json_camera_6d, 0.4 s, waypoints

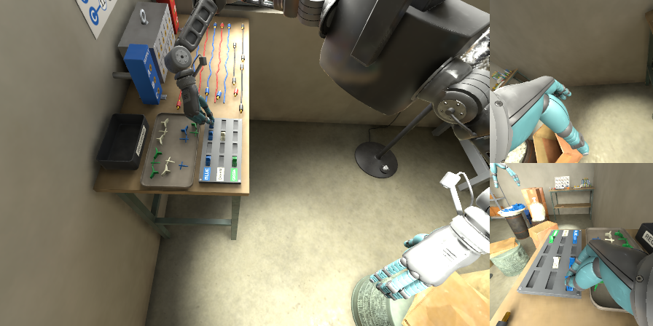R -122 -153 851, 53 48 70, -18 87 -46, 0, tips 15 39 125, 17 53 126, 7 44 67, -10 41 59. L 311 207 493, -5 50 87, 78 -52 34, 96, tips 15 12 123, 21 -106 124, 4 -106 125, -13 -107 122. Camera 700, 5 -50 -87
{"right": {"position": [-0.122, -0.153, 0.851], "rotation": [0.829, -0.114, -0.548, -0.185, 0.869, -0.459], "gripper": 0.000, "thumb": [0.015, 0.039, 0.125], "index": [0.017, 0.053, 0.126], "middle": [0.007, 0.044, 0.067], "ring": [-0.010, 0.041, 0.059]}, "left": {"position": [0.311, 0.207, 0.493], "rotation": [-0.618, -0.698, 0.361, 0.784, -0.516, 0.345], "gripper": 0.096, "thumb": [0.015, 0.012, 0.123], "index": [0.021, -0.106, 0.124], "middle": [0.004, -0.106, 0.125], "ring": [-0.013, -0.107, 0.122]}}

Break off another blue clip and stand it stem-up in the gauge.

{"right": {"position": [-0.122, -0.152, 0.852], "rotation": [0.829, -0.113, -0.547, -0.184, 0.870, -0.458], "gripper": 0.007, "thumb": [0.015, 0.032, 0.125], "index": [0.016, 0.063, 0.126], "middle": [0.007, 0.043, 0.071], "ring": [-0.010, 0.040, 0.064]}, "left": {"position": [0.312, 0.207, 0.493], "rotation": [-0.618, -0.699, 0.361, 0.784, -0.516, 0.345], "gripper": 0.096, "thumb": [0.015, 0.012, 0.123], "index": [0.021, -0.106, 0.124], "middle": [0.004, -0.106, 0.125], "ring": [-0.013, -0.107, 0.122]}}
